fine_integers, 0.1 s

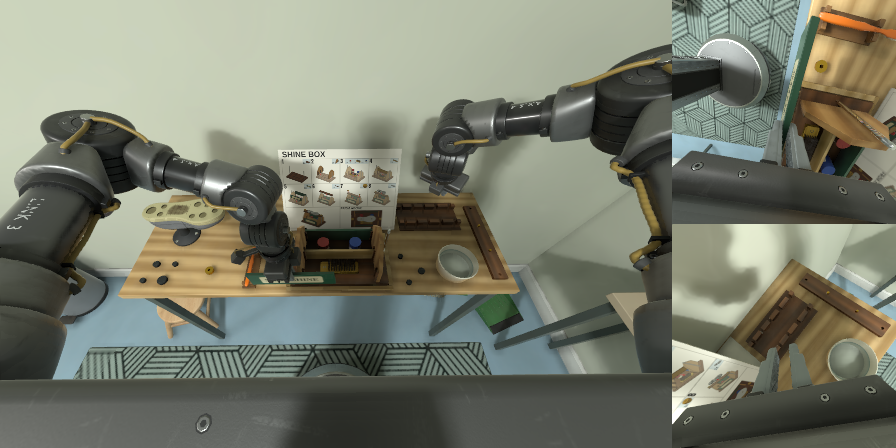R 637 -322 1044, 38 -32 -87, -64 -76 0, 16. L 394 117 980, 0 -8 -100, 100 -3 0, 7. Base. Camera 124 -1 1564, 60 -1 -80, -1 -100 0
63719,-32174,104366,27013,-9858,7200,1599,39450,11715,98040,22125,21552,-843,712,0,0,0

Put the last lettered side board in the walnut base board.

63724,-32118,104399,27014,-9854,7202,1599,41504,6561,99043,21779,21805,-903,44,8,0,-2
